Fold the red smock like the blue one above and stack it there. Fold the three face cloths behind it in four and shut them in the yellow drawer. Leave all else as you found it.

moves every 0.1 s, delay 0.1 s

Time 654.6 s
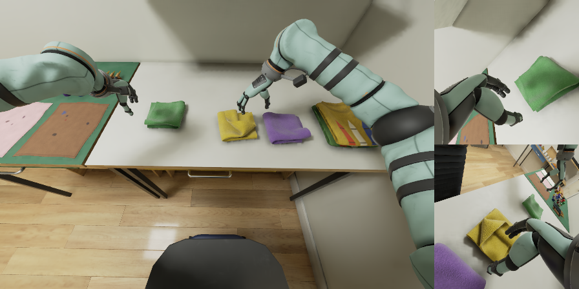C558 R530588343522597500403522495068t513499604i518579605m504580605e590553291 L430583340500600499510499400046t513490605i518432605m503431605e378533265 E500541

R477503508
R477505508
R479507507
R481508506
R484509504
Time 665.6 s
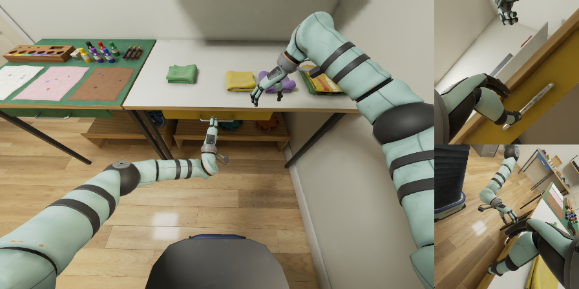C558 R544588351522598500402522495068t513499604i518579605m504580605e589552291 L496627357507537593497593464040t513487604i518435605m503434605e434593282 E500541

L499500503
L500500504
L500500504
L500500504
L500500504
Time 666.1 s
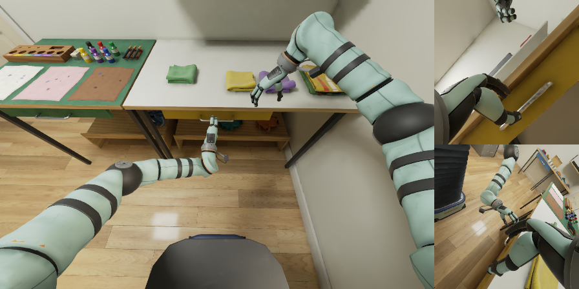C558 R544588351522598500402522495068t513499604i518579605m504580605e589552291 L497628359508537593497593464040t513487604i518435605m503434605e435593282 E500541

L500500503
L500501503
L500501504500501499500
L499500504
L499500504
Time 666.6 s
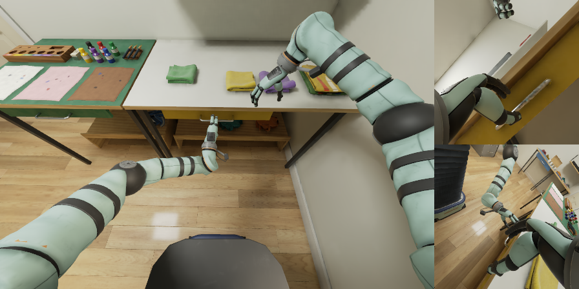C558 R544588351522598500403522495068t513499604i518579605m504580605e589552291 L497629362509536593497593464040t513487604i518435605m503434605e438593282 E500541

L500500504
L501500504
L500500504
L499500504
L500500503
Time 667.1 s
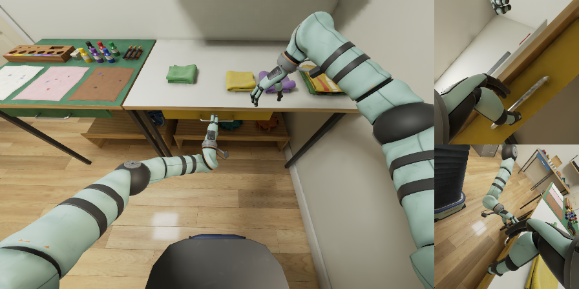C558 R544588351522598500402522495068t513499604i518579605m504580605e589552291 L497630365509536593497593464040t513487604i518435605m503434605e441593282 E500541

L500500503
L500500504
L500500504
L500501504
L499501504
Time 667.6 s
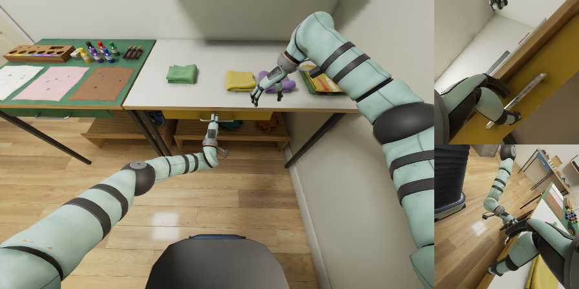C558 R544588351522598500403522495068t513499604i518579605m504580605e589552291 L498632368509536593497593464040t513487604i518435605m503434605e446593281 E500541

L499500503
L500499502
hold
hold
hold
L499498499501500500500
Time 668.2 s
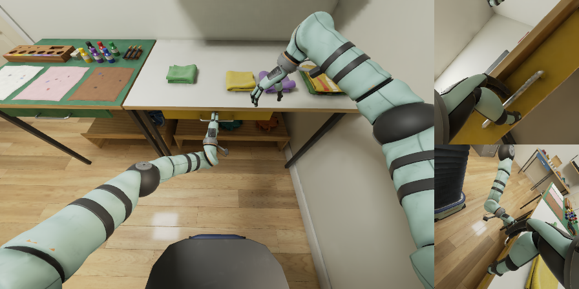C558 R544588351522598500402522495068t513499604i518579605m504580605e589552291 L498632369509536593497593464040t513487604i518435605m503434605e448594281 E500541

Lt500495500i500504500m500504500
Lm500505500
Li500504500m500505500
Lt500496500i500504500m500505500
Lt500496500i500504500m500505500
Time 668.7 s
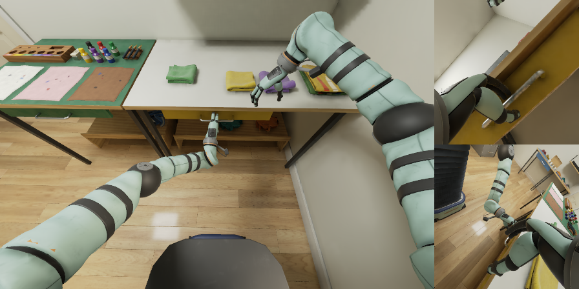C558 R544588351522598500402522495068t513499604i518579605m504580605e589552291 L498632369509536593497593464031t513483604i518439605m503439605e449594281 E500541

Li500504500m500505500
Lt500497500i500504500m500505500
Lt500496500i500504500m500505500
Li500504500m500505500
Lt500496500i500504500m500505500
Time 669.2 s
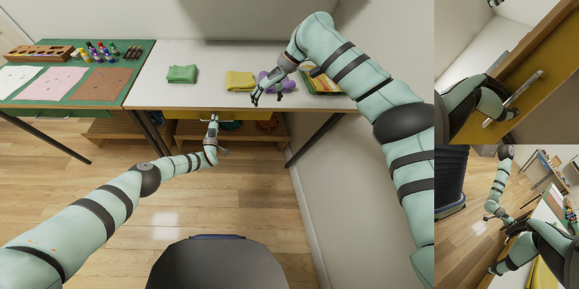C558 R544588351522598500402522495068t513499604i518579605m504580605e589552291 L498632369509536593497593464020t513478604i518445605m503446605e449594281 E500541

Lt500496500i500504500m500505500
Lt500496500i500504500m500505500
Lt500496500i500504500m500505500
Lt500496500i500504500m500505500
Lt500496500i500504500m500505500
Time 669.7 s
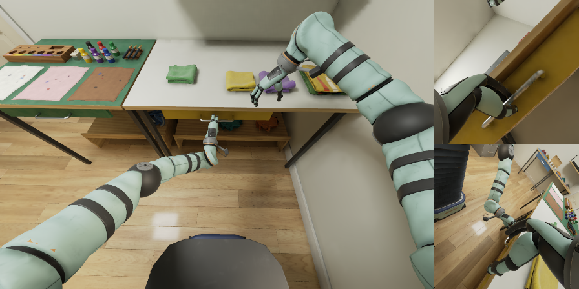C558 R544588351522598500402522495068t513499604i518579605m504580605e589552291 L498632369509536593497593464009t513473604i518450605m503453605e449594281 E500541

Lt500496500i500504500
Lt500496500i500505500
Lt499500500i500505500
L499497498t500492497i500504498m500503498
Lt502478490i499512493m501508496
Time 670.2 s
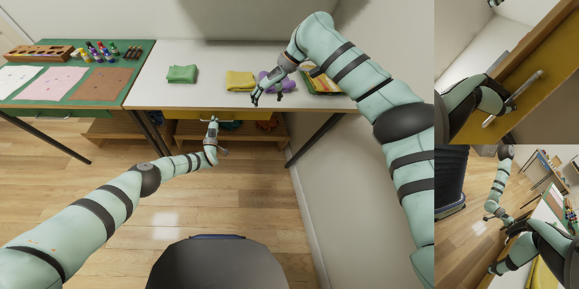C558 R544588351522598500402522495068t513499604i518579605m504580605e589552291 L498632369509536593497593464000t513470605i518456606m503458605e449594281 E500541

Lt505465479i498521487m501512493
Lt506463475i497522485m501512492
Lt506465477i497521487m501510494
Lt506467478
hold
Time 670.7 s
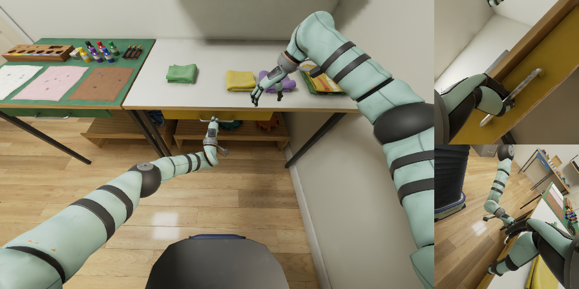C558 R544588351522598500403522494068t513499604i518579605m504580605e589552290 L498633369509536593497593464000t513464602i518460603m504464602e449594280 E500541

Lt506466478m501508495
Li498520487
hold
Li498521487
hold
Lt506466477
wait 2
Lt506465477i498521486
L499494494
L499494492
L499494491
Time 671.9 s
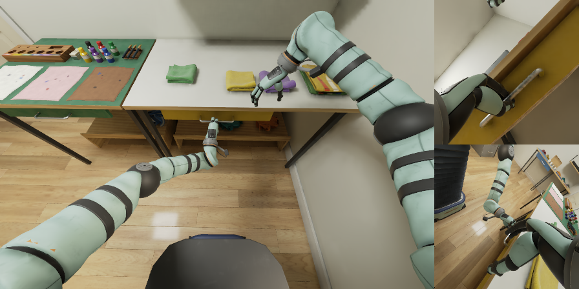C558 R544588351522598500402521494068t513499604i518579605m504580605e589552290 L498633368508536593497593464000t513465603i517460603m504465602e448594280 E500541

L499494492
L499494492
L499494492
L499494492500500500500
L499494492
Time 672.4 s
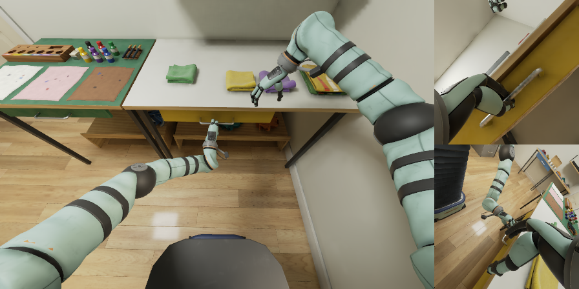C558 R544588351522598500402521494068t513499604i518579605m504580605e589552290 L497633365508536593497593464000t512465603i517460603m504465602e445595280 E500541

L500494491
L500494491
L499494491
L499495491
L500495492
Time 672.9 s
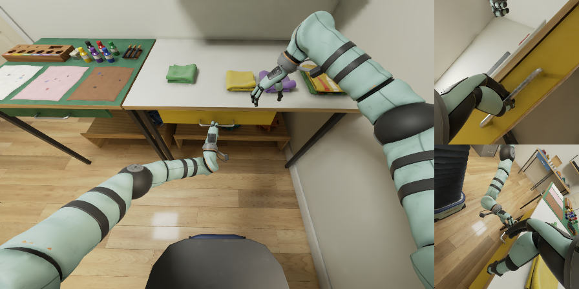C558 R544588351522598500402522494068t513499604i518579605m504580605e590552290 L497633362508536593497593464000t512465603i517460603m504465602e442595279 E500541

L500495492
L499495491
L499495491501500500500
L500496491
L500496491501500500500
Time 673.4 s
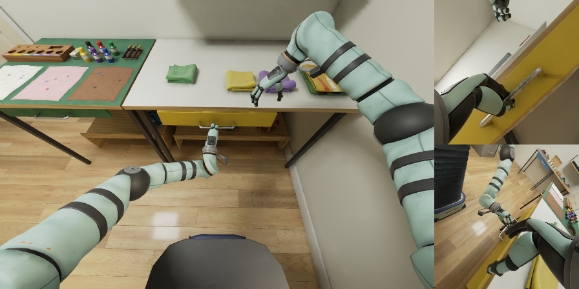C558 R544588351522598500402522494068t513499604i518579605m504580605e589552290 L497633359508535593497594465000t512465603i517460603m504465602e440596278 E500541

L500496492
L500496492
L500496492
L500496492
L500496491
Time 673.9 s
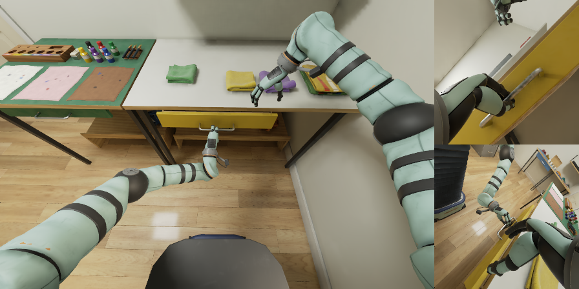C558 R544588351522598500403522494068t513499604i518579605m504580605e589552290 L498633356508534594497594466000t512465603i517460603m504465602e439598277 E500541

L500496491
L500496492
L500496492m501508494
L500496491
L500496491
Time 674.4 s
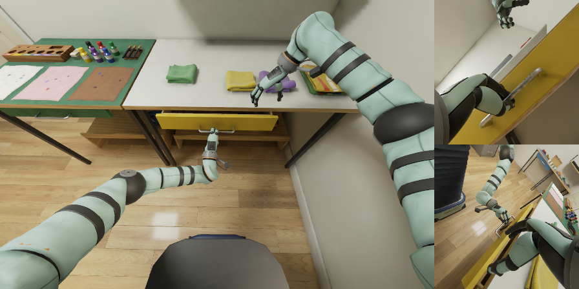C558 R544588351522598500403522494068t513499604i518579605m504580605e589552291 L497633353508534594497594466000t512464603i517460603m504465602e437598277 E500541

L500496492
L500496492
L500496491
L500496491
L500496492
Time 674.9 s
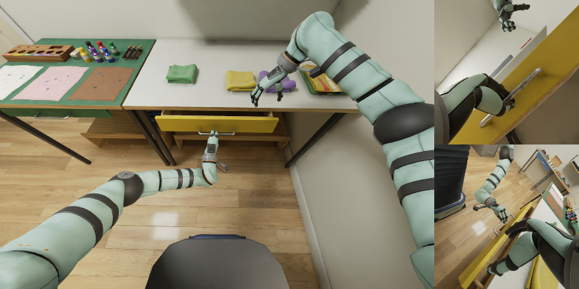C558 R544588351522598500403522494068t513499604i518579605m504580605e589552291 L497633349508534594497594466000t512464603i517460603m504465602e435599276 E500541

L500496492
L500496491
L500496491
L501496492
L501496492
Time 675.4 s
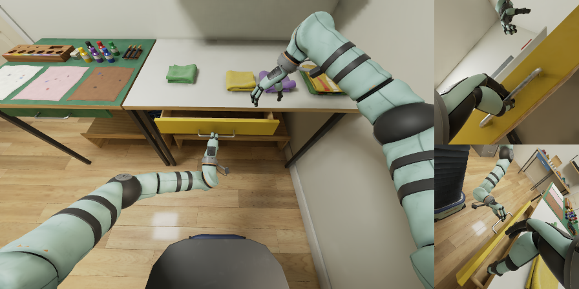C558 R544588351522598500403522494068t513499604i518579605m504580605e589552291 L497633346508534594497594466000t512464603i517460603m504465602e434600274 E500541

L500496491
L500496491
L501496492
L501496492
L500496491
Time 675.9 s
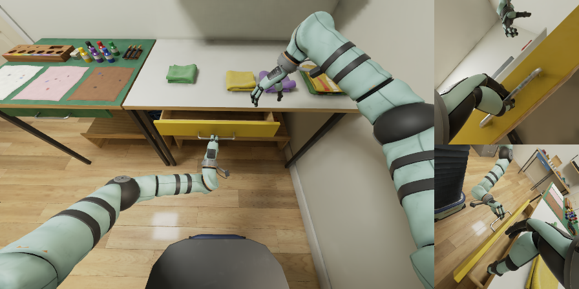C558 R544588351522598500403522494068t513499604i518579605m504580605e590552291 L497633343508534594497594466000t512464603i517460603m504465602e432602273 E500541

L500496491
L501497492
L501497492
L501496491
L501496491
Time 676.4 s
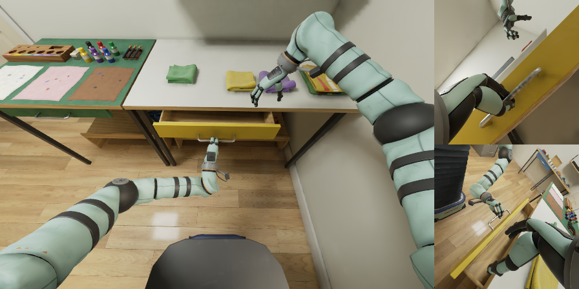C558 R544588351522598500403522494068t513499604i518579605m504580605e590552291 L497633340508534594497594466000t512464603i517460603m504465602e431602272 E500541

L501497492
L501497492
L501496491
L501497491
L501497492
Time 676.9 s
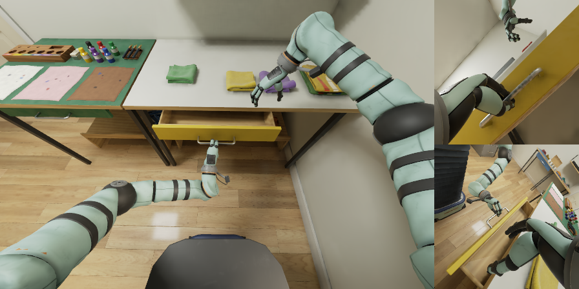C558 R544588351522598500403522494068t513499604i518579605m504580605e589552291 L497633337508534594497594466000t512464603i517460603m504465602e430603271 E500541

L501497492
L501497491
L501497491501500500500
L501497492
L501497492
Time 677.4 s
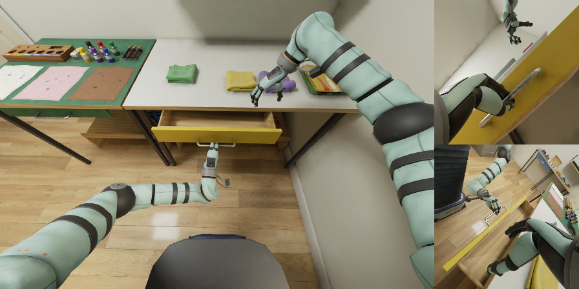C558 R544588351522598500403522494068t513499604i518579605m504580605e589552291 L497633334508533594497594467000t512464603i517460603m504465602e429605269 E500541

L501497491
L501497491
L501497492
L501497492
L501497491
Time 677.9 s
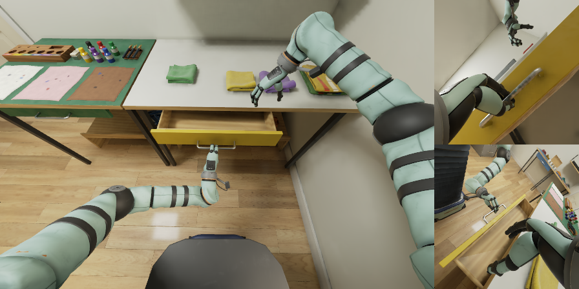C558 R544588351522598500403522494068t513499604i518579605m504580605e589552291 L497633331508533594497594467000t512464603i517460603m504465602e428606268 E500541

L501497491
L501497492
L501497492
L501497491
L502497491
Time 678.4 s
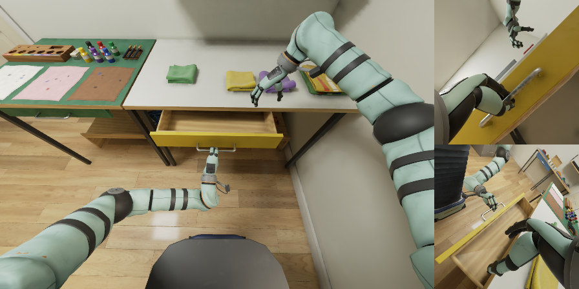C558 R544588351522598500403522494068t513499604i518579605m504580605e589552291 L497633328508533594497594467000t512464603i517460603m504465602e427607266 E500541

L502497492
L501497492
L501497491
L502497491
L502497492
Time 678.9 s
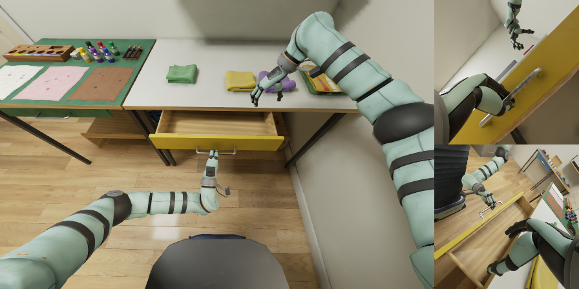C558 R544588351522598500403522494068t513499604i518579605m504580605e589552291 L497633325508533594497594467000t512464603i517460603m504465602e427608265 E500541

L501497492
L501497491
L502497491
L502497491
L502497491
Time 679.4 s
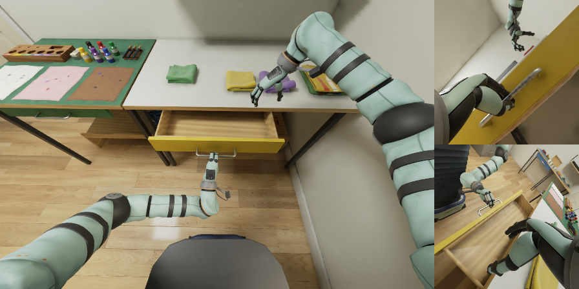C558 R544588351522598500403522494068t513499604i518579605m504580605e589552291 L497633322508533594497594467000t512464603i517460603m504465602e426608263 E500541

L502497491
L502498492
L502498492
L502497491
L502497491
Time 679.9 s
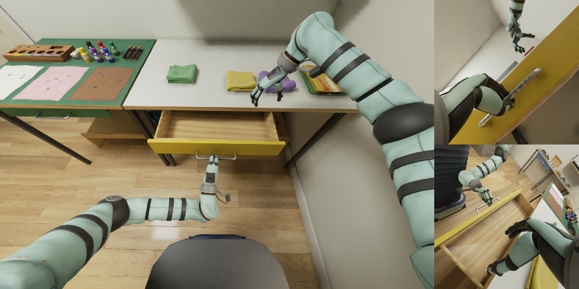C558 R544588351522598500403522495068t513499604i518579605m504580605e590552291 L497633319508533594497594467000t512464602i517460603m504465602e425609262 E500541

L502498491
L502498491
L502497491
L502498492
L502498492
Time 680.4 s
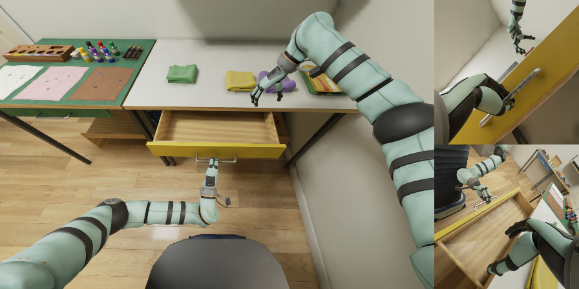C558 R544588351522598500403522494068t513499604i518579605m504580605e590552291 L497633316508533594497594467000t512464602i517460603m504465602e425610260 E500541

L502498491
L502498491
L502498491
L502498492
hold
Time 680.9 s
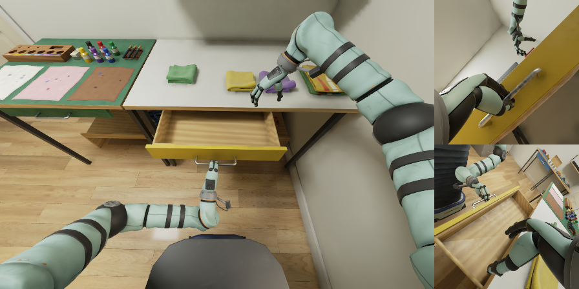C558 R544588351522598500403522495068t513499604i518579605m504580605e589552291 L497633312508533594498594467000t512464602i517460603m504465602e424611258 E500541

hold
hold
L500498499500500500500
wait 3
L500498499500500500500
hold
L500498499m501508495
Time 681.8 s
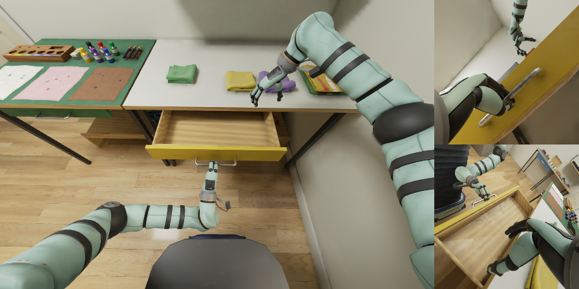C558 R544588351522598500403522495068t513499604i518579605m504580605e589552291 L497634313508533594498594467000t512463602i518460603m504465602e424611258 E500541

Lt506467477i498520487
Lt504473482i499516490m500506496
Lt501491495i500505498m500502499
Lt499503499i501497501m499499500
Lt498505499i502496501m499498501
Lt498505500i501496501m499496501
Lt498506500i501495501m499494501
Lt499513501i500489501m499482503
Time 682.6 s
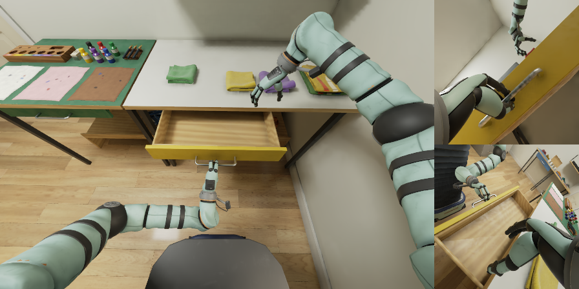C558 R544588351522598500403522495068t513499604i518579605m504580605e589553291 L497633313508533594498594467000t512466601i519456605m503464602e424611259 E500541

Lt499518502i500484501m499479503
Lt500520502i500480501m500478502
Lt501515501i499484500m501482500
Lt501508501
Lm501494500
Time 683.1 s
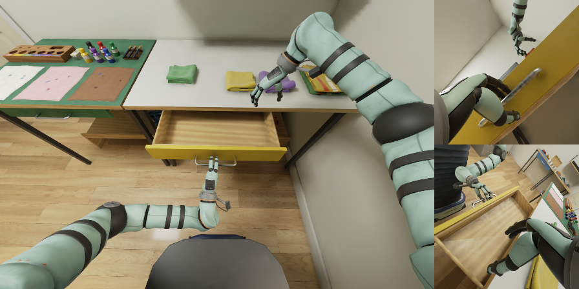C558 R544588351522598500403522495068t513499604i518579605m504580605e589553291 L497633313508533594498594467039t511488604i519435606m502438606e424611259 E500541

Li499499500
hold
Lt500499500
Li500501500
Lt501499501
hold
Lt501499500
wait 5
R498498499t500505500i500494500m500495500 L499494490499500501500
R496498499t500511500i500489500m500490500 L498489482498501501500
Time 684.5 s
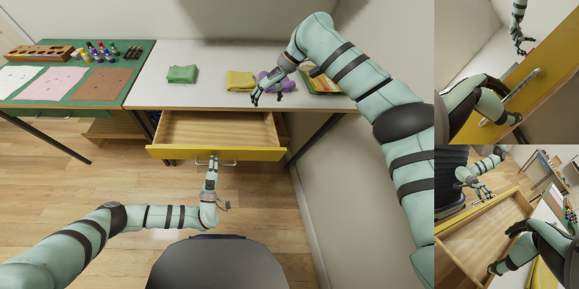C558 R544588351522598500402522495066t513500604i517578605m504579606e589552291 L496633311508534594497594466045t513489604i518432606m503432605e423612258 E500541

R495498500t500505501i500496501m500499500 L495485483495502501500
R494499500t501519499i500488500m500494499 L492483488492504502500
R493499501t500502500i500497500m500497500 L489481493491505502500
R494499501500501500500m500495500 L487479496490506502500e473480514
R494499501t499496500m499496500 L485477498490507503500
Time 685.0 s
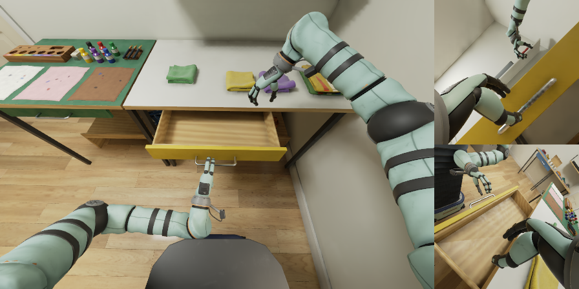C558 R541588352522598500402522495043t513513605i517567605m504571605e587552293 L493625305513547588491589454045t513489604i518432606m503432605e414608259 E500541

R494499500 L485477500489507503500
R494498500 L485477501489507502500
R494498501501501500500 L486477501490507502500
R494499501 L486478501490507503500e475466512
R494499500 L486478501489507503500e476461512
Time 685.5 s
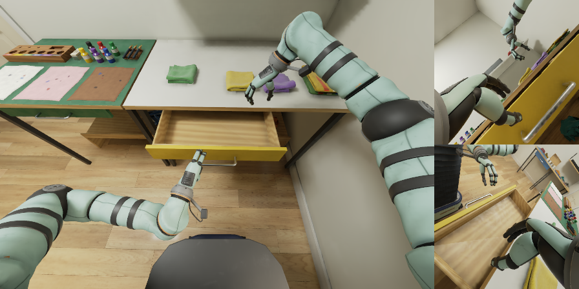C558 R538588354522598500402522496045t512510605i518568605m503568605e584552294 L484613305522566572478575437045t513489604i518432606m503432605e396589267 E500541

R494499500 L486478503489507503500e477459510
R494499501 L488480505490507503500
R494499501 L490483508491508506500
R495498501500501501500 L492484512493508508500
R495499500 L493486515495508509500
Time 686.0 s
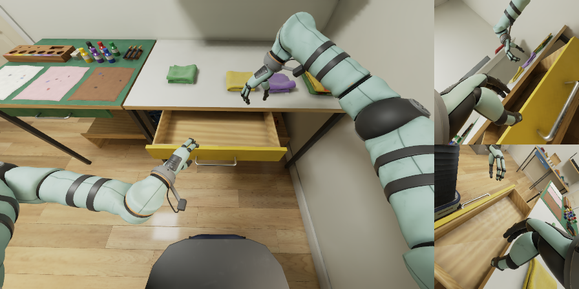C558 R534589355521598500402521497045t512510605i518568605m503568605e581552295 L478604309524580555461560430045t513489604i518432606m503432605e385567272 E500541

R494499500 L494487517495509509500
R494499501 L494487517495509509500
R495499501 L494487517495508509500
R495499500501501500500 L495488517494508510500e501462505
R495499500 L495488517494509510500e503463504
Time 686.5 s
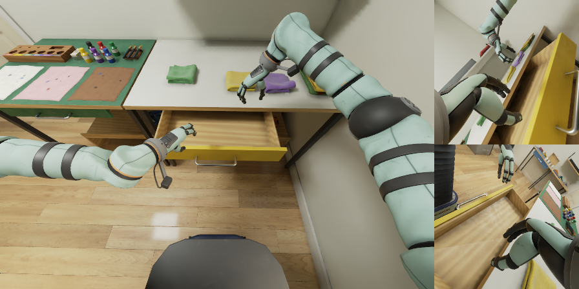C558 R531589356521598500402521497045t512510605i518568605m503568605e579552295 L475598317518588544443546432045t513489604i518432606m503432605e383550273 E500541

R495499500 L495487517495509509500e503467502
R494498500 L495487517495508509500
R494498501 L495488517494508509500
R494499501 L495488517494508509500
R495499500 L495488517495509510500
